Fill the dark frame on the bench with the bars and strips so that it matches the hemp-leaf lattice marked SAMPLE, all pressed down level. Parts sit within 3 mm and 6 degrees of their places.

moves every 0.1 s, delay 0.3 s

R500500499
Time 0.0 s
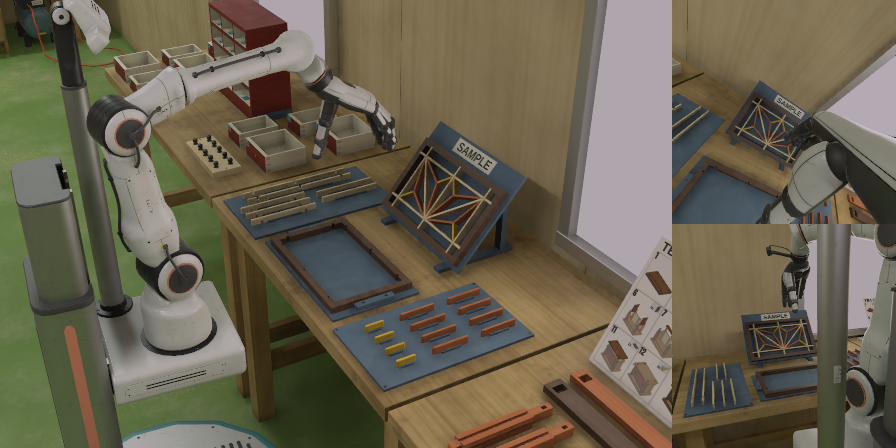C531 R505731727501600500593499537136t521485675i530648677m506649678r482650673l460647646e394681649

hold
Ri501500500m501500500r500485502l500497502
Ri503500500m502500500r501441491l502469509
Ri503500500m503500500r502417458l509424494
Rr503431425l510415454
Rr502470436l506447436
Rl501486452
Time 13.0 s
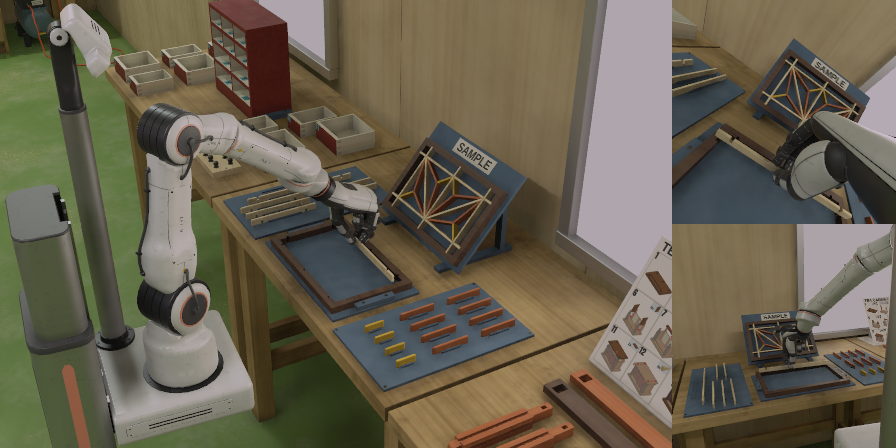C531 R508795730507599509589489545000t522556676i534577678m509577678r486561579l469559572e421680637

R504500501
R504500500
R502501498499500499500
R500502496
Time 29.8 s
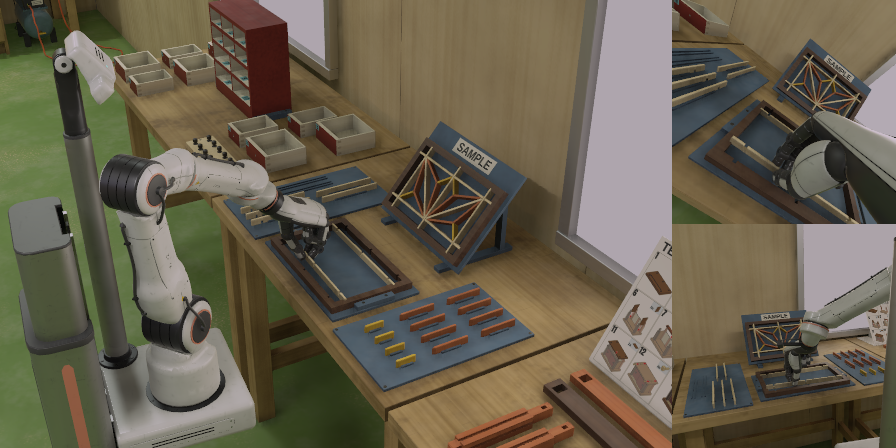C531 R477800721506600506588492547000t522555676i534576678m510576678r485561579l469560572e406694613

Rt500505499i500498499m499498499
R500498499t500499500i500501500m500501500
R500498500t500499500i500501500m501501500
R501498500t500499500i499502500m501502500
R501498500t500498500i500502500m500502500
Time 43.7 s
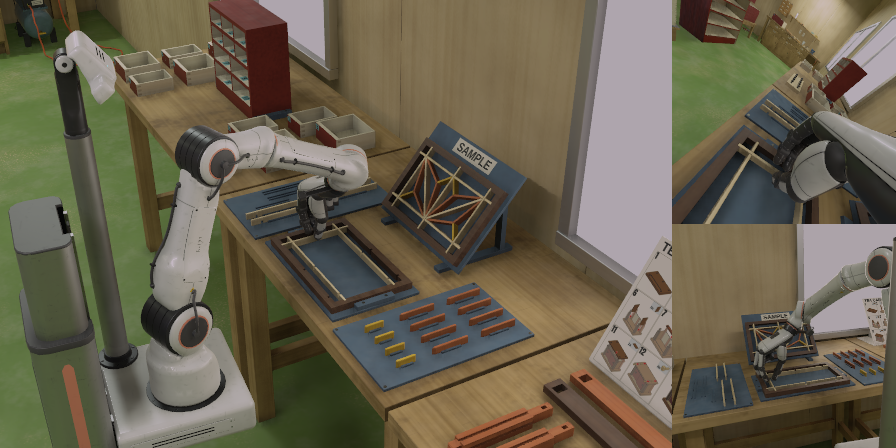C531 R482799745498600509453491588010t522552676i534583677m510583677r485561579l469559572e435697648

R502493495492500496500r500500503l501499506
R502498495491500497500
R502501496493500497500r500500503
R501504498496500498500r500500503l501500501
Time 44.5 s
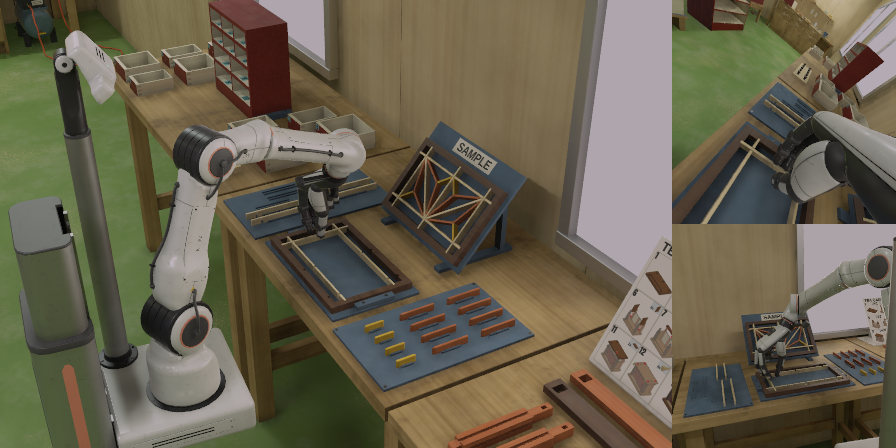C531 R483796743503600497453504588011t521550677i534583678m509583678r486558591l470556584e434697648

R500501499i500501500
hold
hold
R498493500
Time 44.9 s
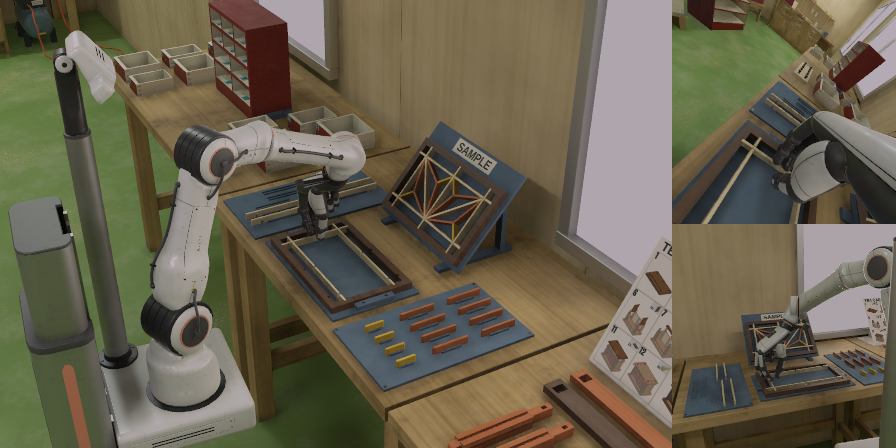C531 R483798743503600497453505588011t521550677i534582678m509583678r486557594l470556584e434697649

R496486504i500502501
R489483515502500501500i500501501
R481486528503500502500
R473491540504500502500i500499500
R467494548505500502500
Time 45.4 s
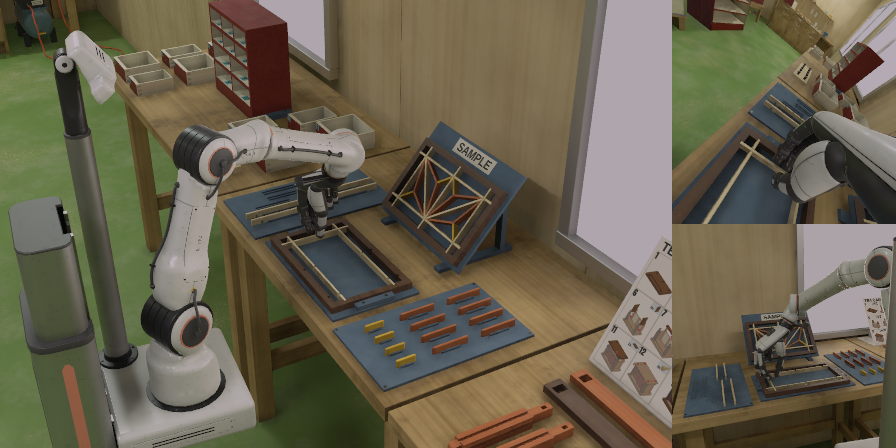C531 R483795744503600497453504588012t521550677i534583678m509583678r486557594l470556584e433697648

R465497551505500503500
R465499551506500503500
R471502542506500502500
R477504533506500502500
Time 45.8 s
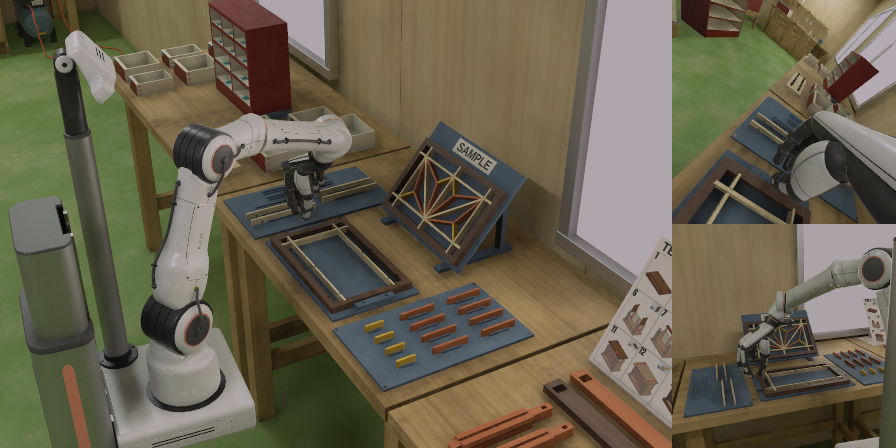C531 R472791761500600501453499588012t521550677i534583679m509583678r486557594l470556584e433699654

R484505523
R490506514504501501500
R495505507
R498503502
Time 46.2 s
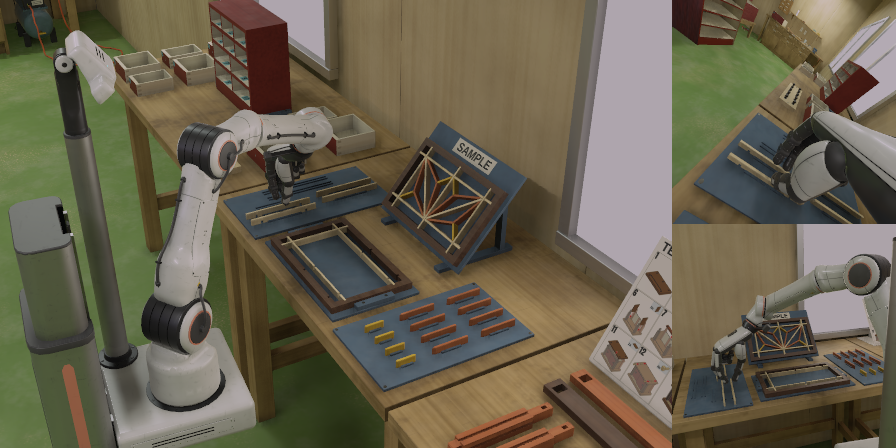C531 R459791780497600507453492588012t522550677i534583679m509583678r486557594l470556584e433702662

R499502500
hold
hold
hold
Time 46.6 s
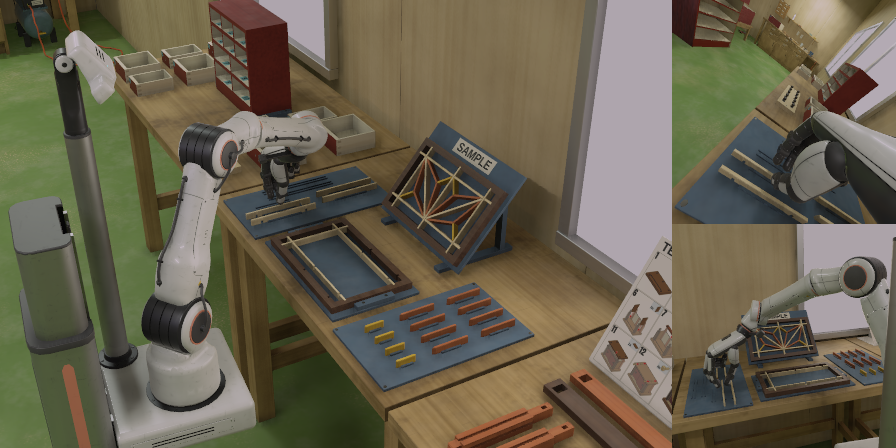C531 R456794785496599510454489588012t522550677i534583679m509583678r486557594l470556584e433703665

hold
R500504499
R500509499
R500512499
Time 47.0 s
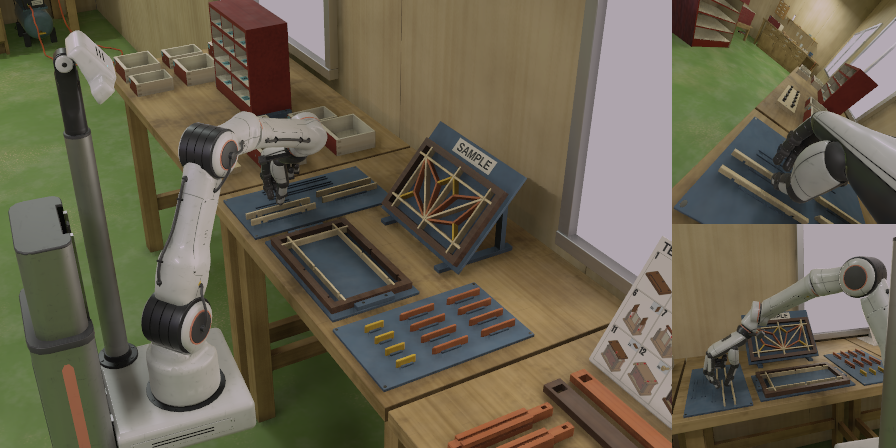C531 R456794785496599510454489588012t522550677i534583679m509583678r486557594l470556584e433703665

R500511499
R500509499500500500500
R500506499
R500503499
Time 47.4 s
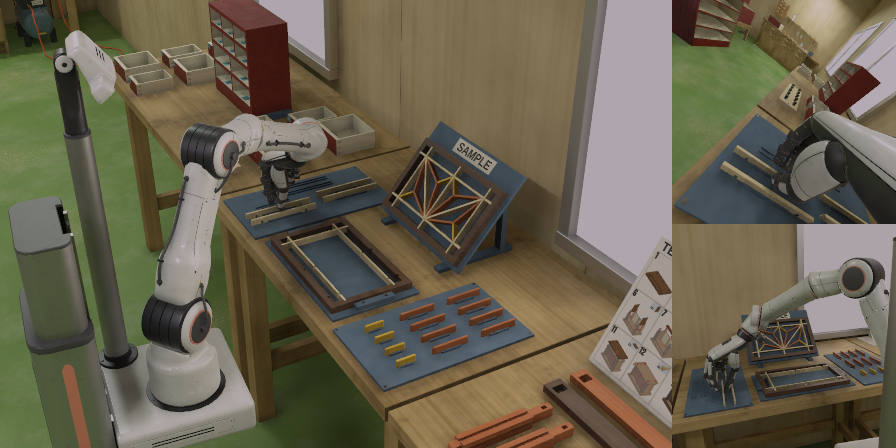C531 R456799785496599510454489588012t522550677i534583679m509583678r486557594l470556584e434703666

hold
hold
Rt500506500i500493500m500495500
hold
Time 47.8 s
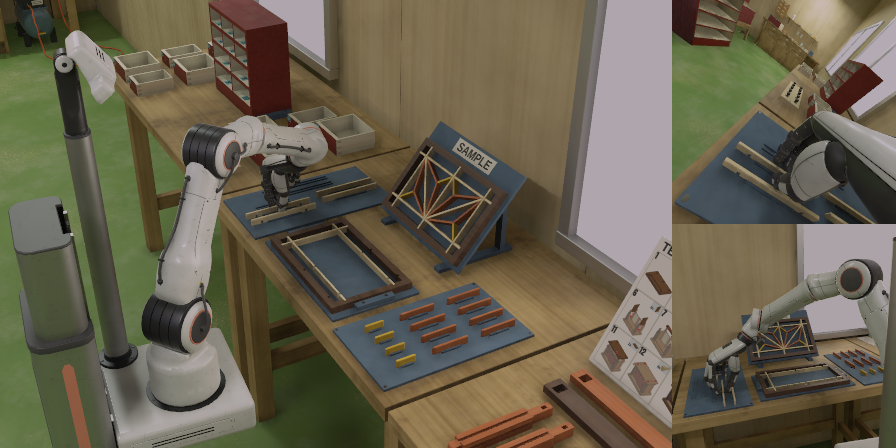C531 R456801785496599510454489588012t522550677i534583679m509583678r486557594l470556584e434704667

Rt500506500i500493500m500494500
Rt500501499i500497499m500494499
Rt500507498i499495498m500497499
Rt501519494i497490496m500493496r500500497l500500498
Rt503530488i496485494m499488493r500500496l500500496
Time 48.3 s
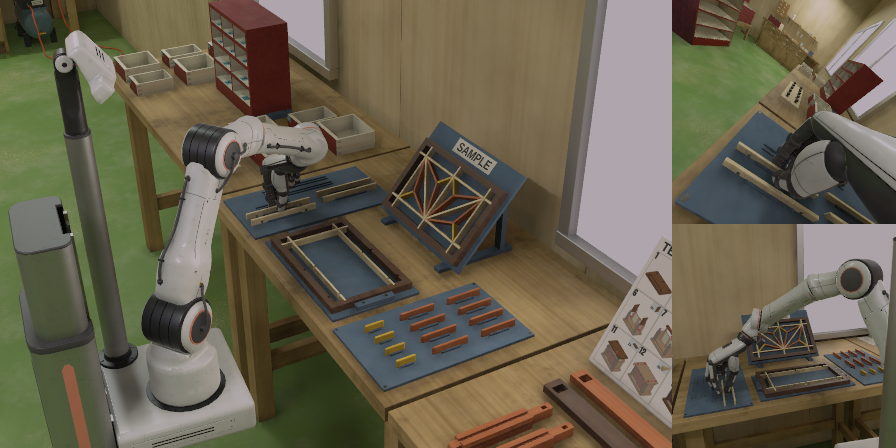C531 R456801785496599510454489588003t522553678i534578679m509579679r486557594l470556584e434704667

Rt504532487i496483494m499486492r500500496l501501496
Ri496483493m499485492r500500496l501501496
Ri496482493r500500496l501501497
Rr500501496l500501497
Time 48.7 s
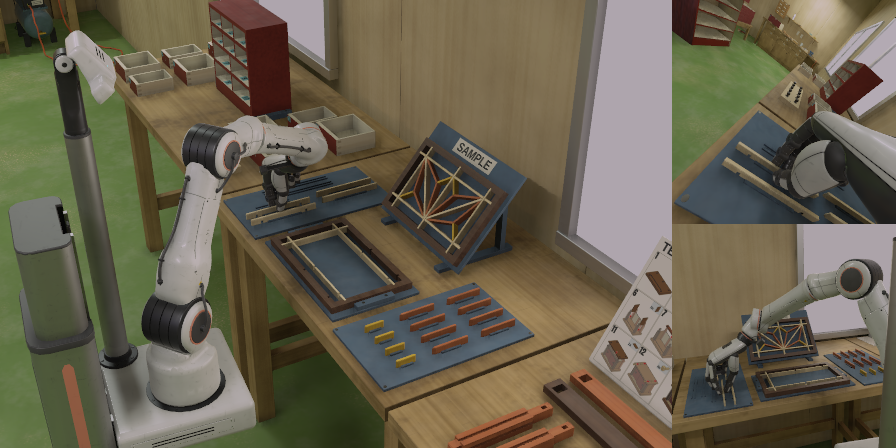C531 R456801785496599510454489588001t521556677i534577679m509578678r486557591l470556582e434704667

R499497498r499501496l500501497
R499493498
R500486498r499501496l500501497
R503480494
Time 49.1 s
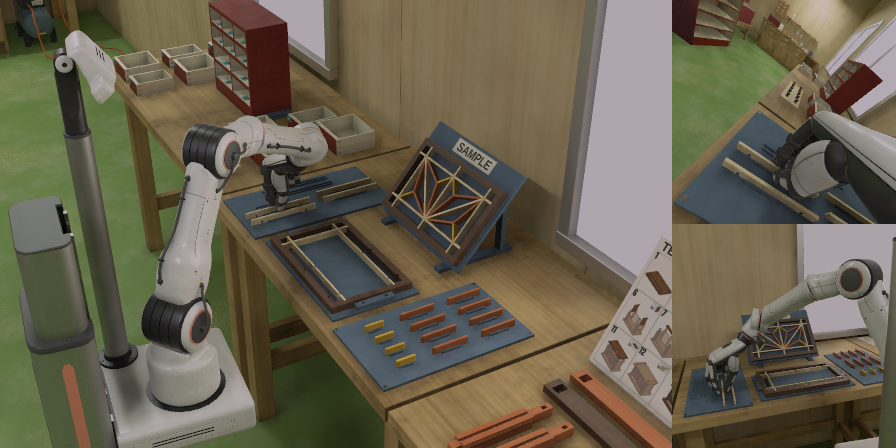C531 R456801785496599510454489588000t522556676i534577679m510578678r486557587l470557578e434704667

R508477486r500501497l500501497
R516479473r500502498
R523486460
R528492452500500499500
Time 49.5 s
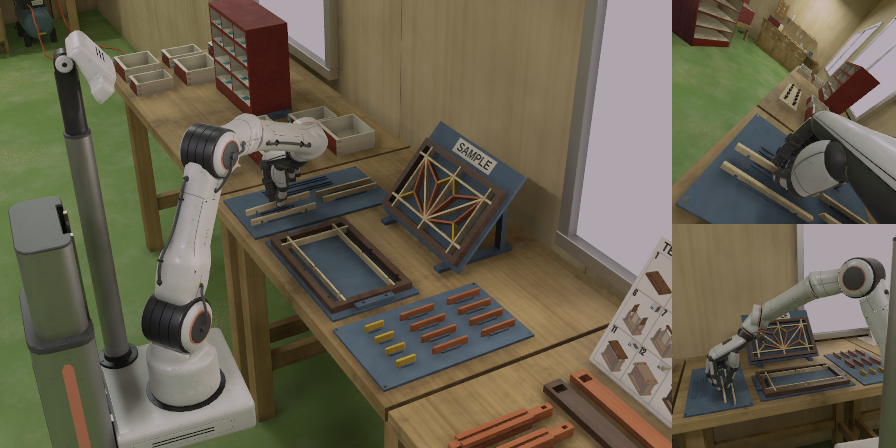C531 R456796784496599510454489588000t522556677i534577679m510578678r486558582l469558574e433703665

R530495450
R531497449
R530499450499500499500
R531499449
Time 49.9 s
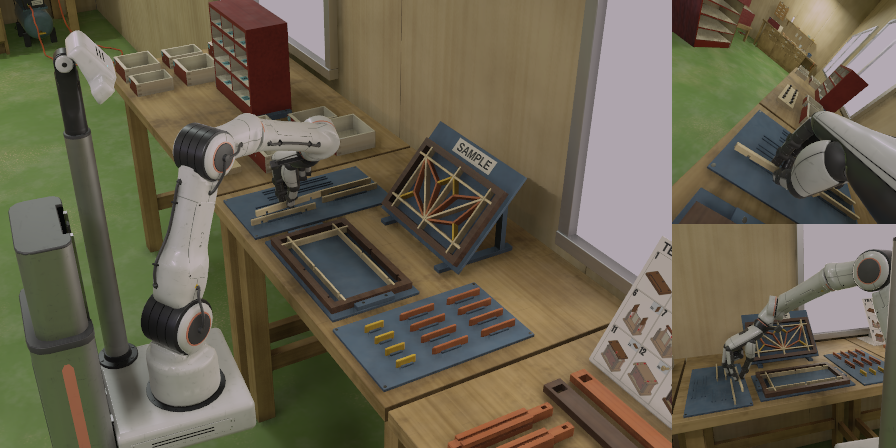C531 R466790769497599512454488588000t522556677i534577679m510578678r486560580l469559572e432699654

R530500449
R530501449
R530502449499500499500
R528503454
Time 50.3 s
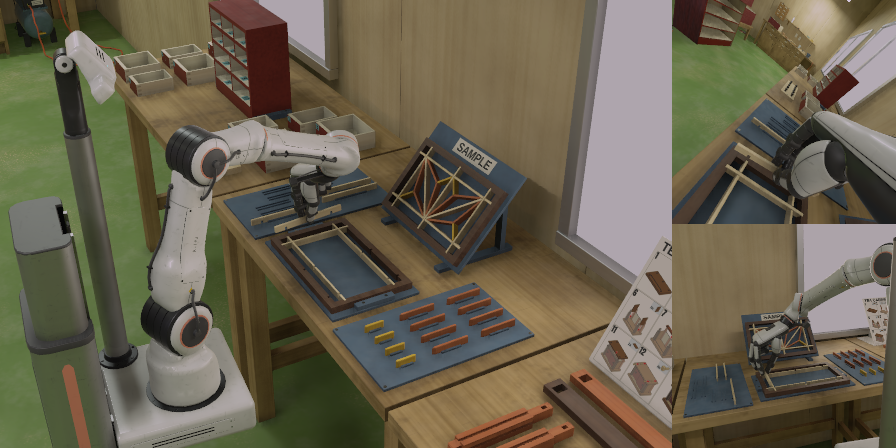C531 R479789747498599513454488588000t522556677i534577679m510578678r486560580l469559572e431696644

R523505462
R516506473
R511506480498500499500
R507505488
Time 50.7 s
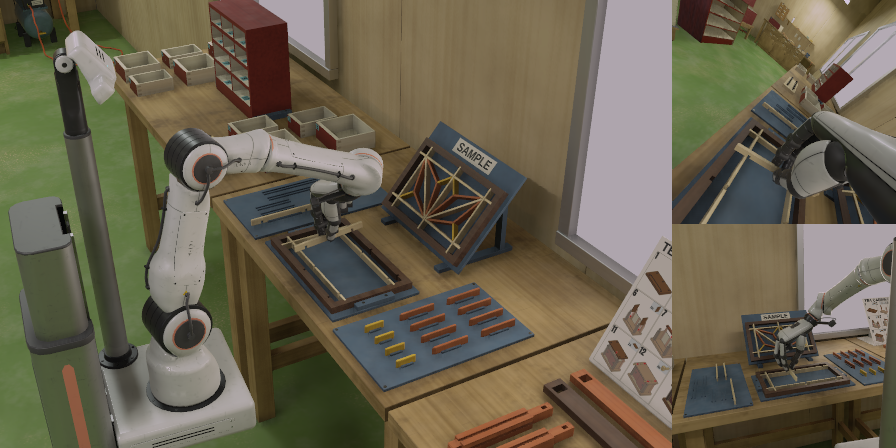C531 R492790726499599514454487588000t522556677i534577679m510578678r486560580l469559572e431695639

R503504494
hold
R500501499
Rt505530488m497485492r500501499
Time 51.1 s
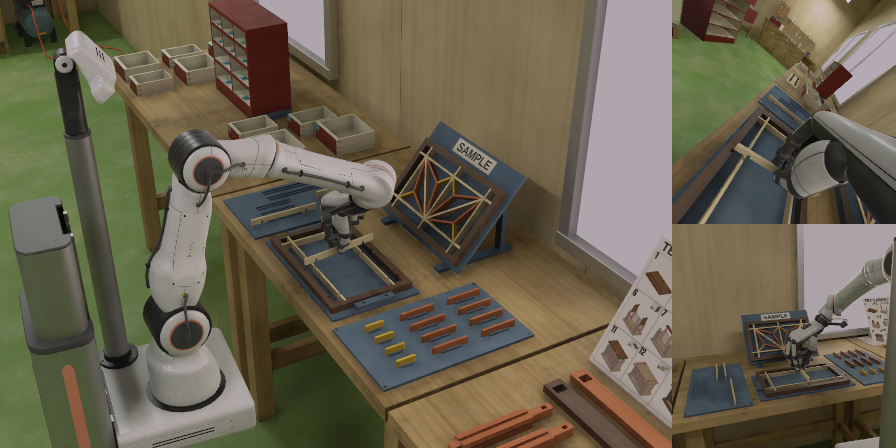C531 R497792717500599513454488588000t522556677i534577679m510578678r486560580l469559572e433695638

hold
hold
hold
hold
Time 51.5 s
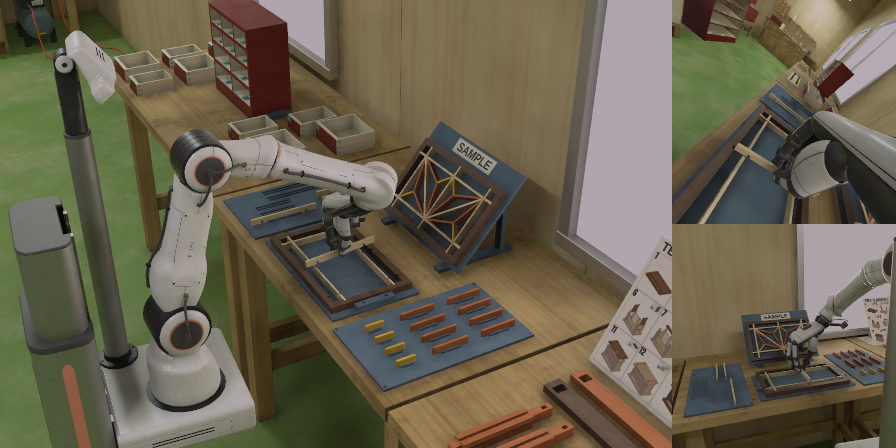C531 R498794716500599512454489588000t522556677i534577679m510578678r486560580l469559572e433695638

hold
R499503499498501500500
R498506500496501501500
R498507500
R499505500
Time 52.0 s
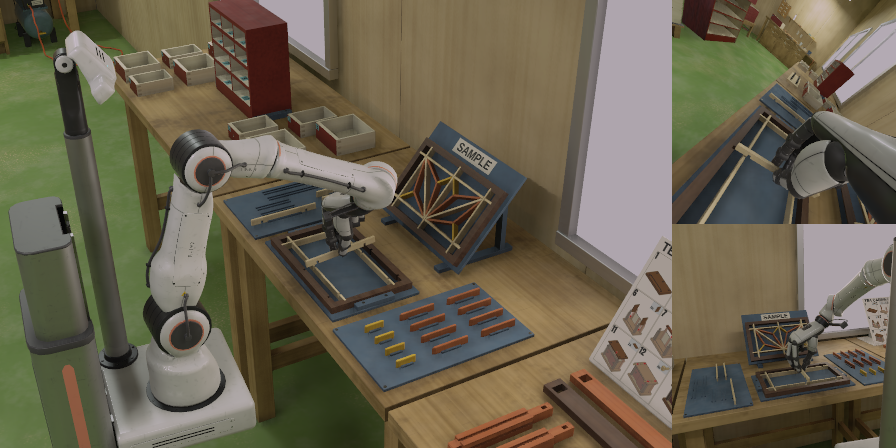C531 R498794716500599512455490588000t521556677i534577679m508577678r486561579l469559572e433695638

R498502501
R497501502
R497500503
R497500503
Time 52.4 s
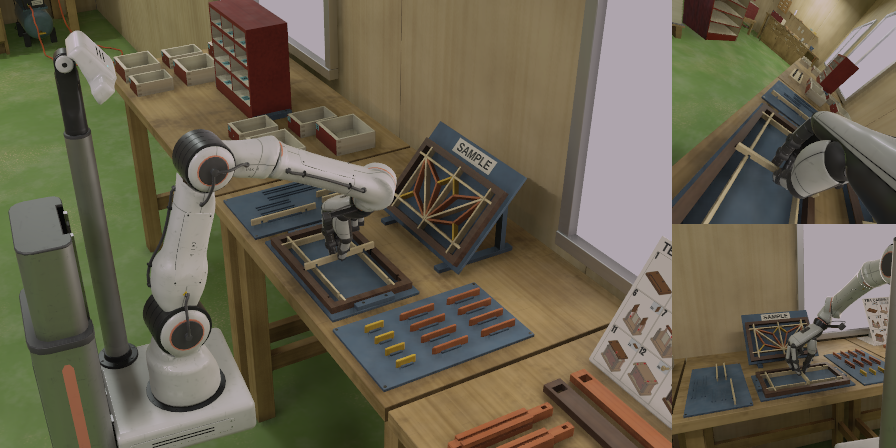C531 R497797717499600508455492589000t521556677i534577679m508577678r486561579l469559572e434696639

R498502500500500501500
R498503497499500502500
R499502496499500502500
R500501497499500502500
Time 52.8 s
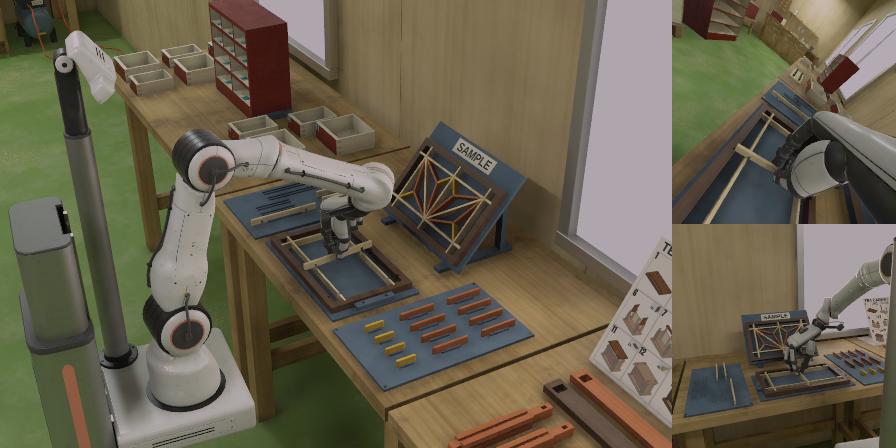C531 R496797718499600508455492589000t521556677i534576679m508578678r486561579l469559572e434696639

R501502496
R501502495499500501500
R500501498
R499501500500500501500
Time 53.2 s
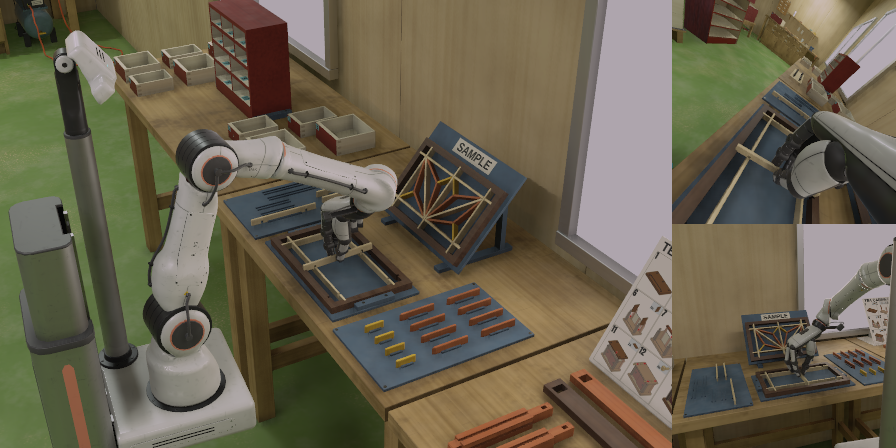C531 R496798717496600507455492589000t521556677i534576679m508577678r486561579l469559572e436696640

R498502501
R498501501
R499501500
R500502499500500499500
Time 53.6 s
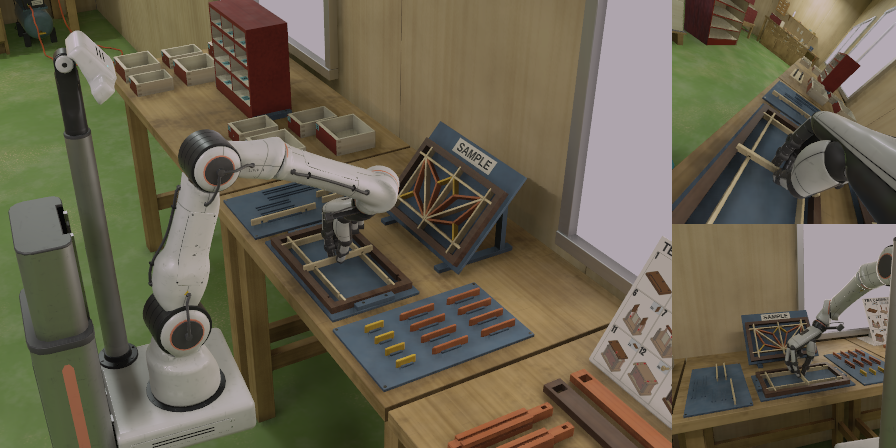C531 R497799717495600506456492589000t521556677i534576679m508577678r486561579l469559572e437697640

R500502499
hold
hold
R500498499500500500500t504523492i497487495m500489495
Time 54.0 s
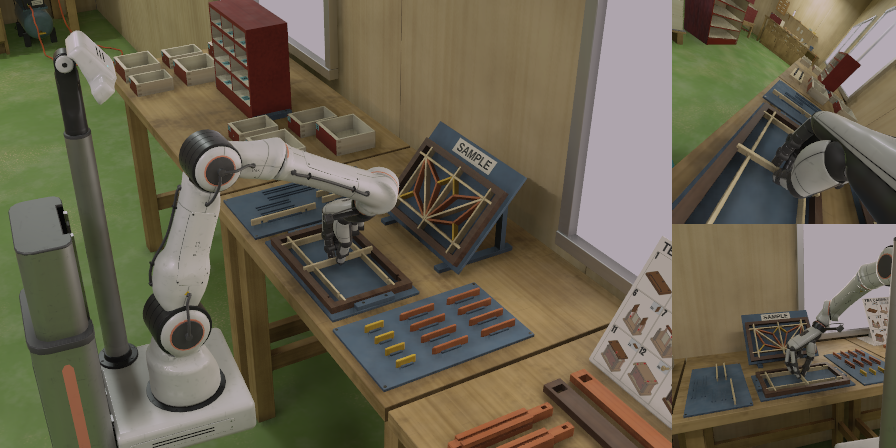C531 R497800717495600506456492589000t521556677i534576679m508577678r486561579l469559572e437697641

Rt501508497i499496498m500496498
R500498499t500499500i500501500m500501500
R500498499t500499500i500501500
R499497499t500499500i500502500m500502500
Rt500499500i500502500m500502500
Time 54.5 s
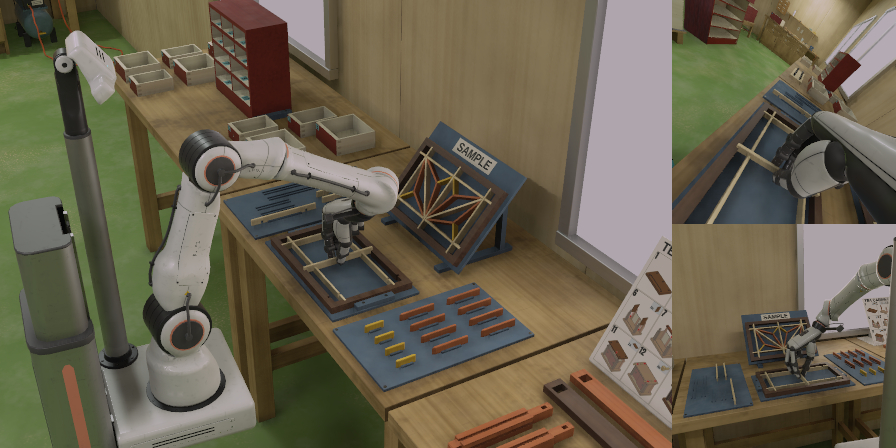C531 R497800717495600506456492589001t521554677i534577679m508577678r486561579l469559572e437697641

R499497499t500496500i500508500m500505500r500499502l500499502
R500495499i499505500r500496504
R500492499m501502500r500498509l501497507
R500490499t500500499i500499500r500499506l501498505
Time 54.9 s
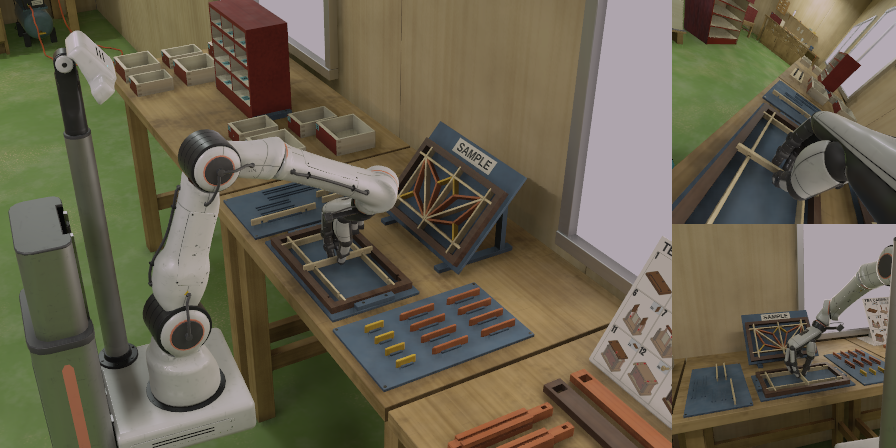C531 R497799717495600506456492589006t521552677i534580679m508580678r486561579l469559572e437697640

R501491497497499498500r500500504l501497505
R502493494493499495500i500499499r500500503l501498504
R502498493493499494500
R502501494494499495500r500500503l501500503
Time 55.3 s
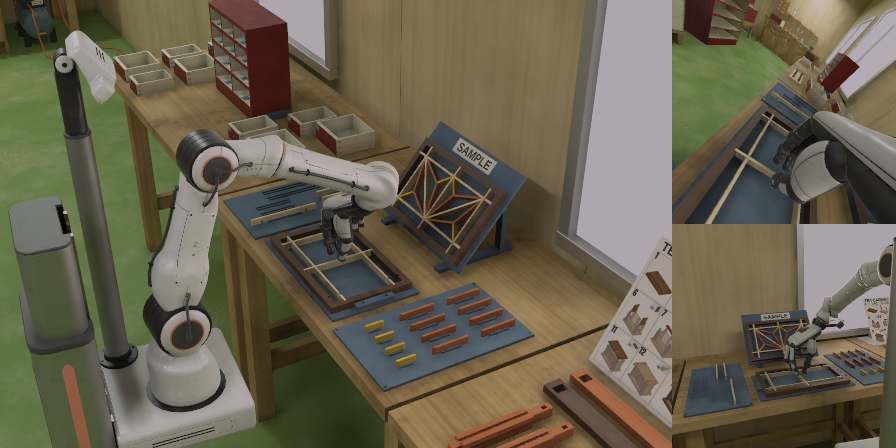C531 R497796717496600506455493589012t521550677i534584679m509583678r486558587l469556578e436696640

R501504496r500500503
R500505499r500500503l500501502
R499505499
R499503499l500501501
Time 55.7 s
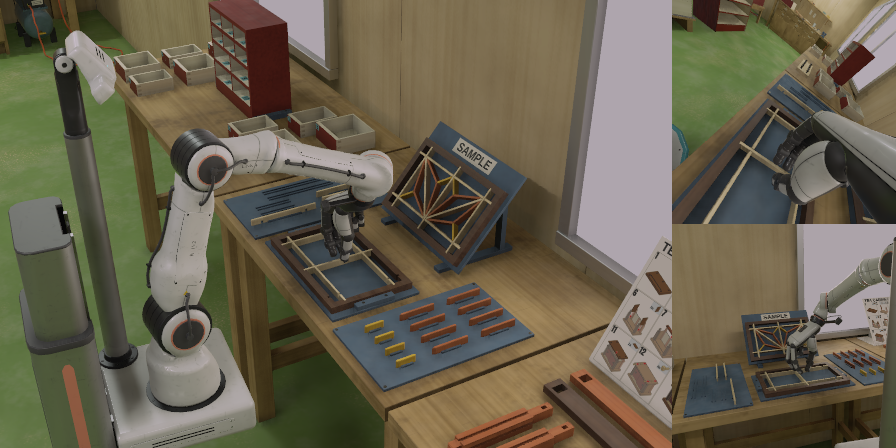C531 R498795714502600497454504589012t521550676i533583678m509583678r486558590l470554582e433696640

R500502499
R500502499
hold
hold
